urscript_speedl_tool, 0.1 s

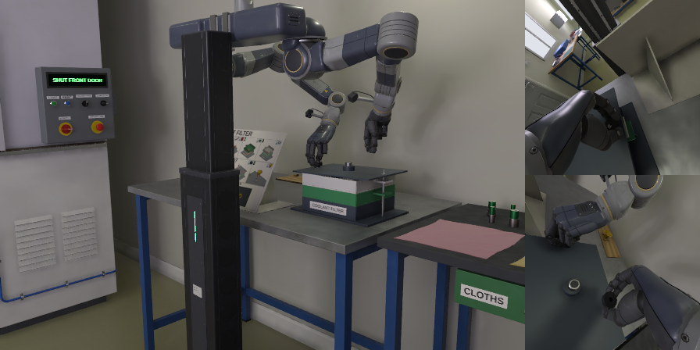R 361 192 1593, 0 100 0, -2 0 100, 23, tips 15 25 125, 24 64 126, 6 64 125, -10 43 56, -22 42 51. L 186 255 1698, -1 100 0, 62 1 79, 15, tips 18 -31 123, 23 -58 123, 4 -65 125, -10 -42 56, -22 -42 51. Base. Camera 1270, 0 17 99, 100 1 0

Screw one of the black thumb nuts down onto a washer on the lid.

speedl(in_tool([0.000, 0.000, 0.000, 0.00, 0.00, 0.00]), a=5) # right
rq_move(233) # right
set_thumb([0.000, 0.000, 0.000]) # right
set_index([0.000, 0.000, 0.000]) # right
set_middle([0.000, 0.000, 0.000]) # right
set_ring([0.000, 0.000, 0.000]) # right
set_little([0.000, 0.000, 0.000]) # right
speedl(in_tool([0.000, 0.000, 0.000, -0.01, 0.00, 0.52]), a=5) # left
rq_move(254) # left
set_thumb([0.000, 0.000, 0.000]) # left
set_index([0.000, 0.000, 0.000]) # left
set_middle([0.000, 0.000, 0.000]) # left
set_ring([0.000, 0.000, 0.000]) # left
set_little([0.000, 0.000, 0.000]) # left
set_base([0.000, 0.000, 0.00])
